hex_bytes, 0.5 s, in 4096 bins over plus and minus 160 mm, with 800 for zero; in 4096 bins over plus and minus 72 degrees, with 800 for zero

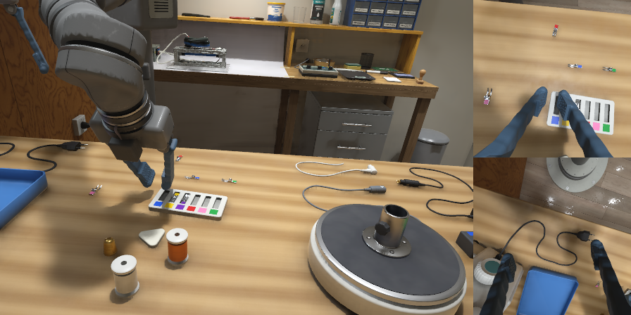R -458 144 641, 0 100 0, 91 0 41, 124. L -122 280 472, 7 87 48, 99 0 -15, 18. Camera 319, 2 44 90, 100 -5 0

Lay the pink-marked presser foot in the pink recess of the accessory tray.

8008008008008008000007B03AC82A7FC80D7FEDBC
